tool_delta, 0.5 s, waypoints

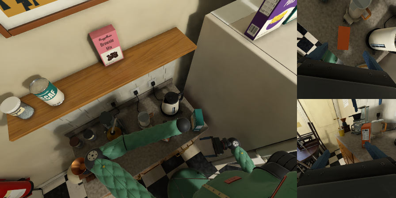R 328 1123 183, -99 7 -10, -10 -1 99, 110. L 86 1022 297, -28 94 17, 46 -2 89, 110. Camera 1292, -6 88 47, 100 6 0

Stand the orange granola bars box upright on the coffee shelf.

R500500500 L486488603508507488500
